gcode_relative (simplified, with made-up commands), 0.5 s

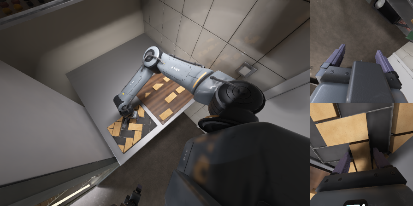R 434 -168 30, 0 0 -100, 94 35 0, 69. L 170 250 37, 0 0 -100, 0 -100 0, 94. Base. Head -64 67. Camera 185 -52 841, 17 -35 -92, -90 -43 0

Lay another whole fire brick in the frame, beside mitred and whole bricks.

T1 G91 G1 X-14.9 Y-24.4 Z32.1 A0.0 B0.2 C-2.8 S68.7
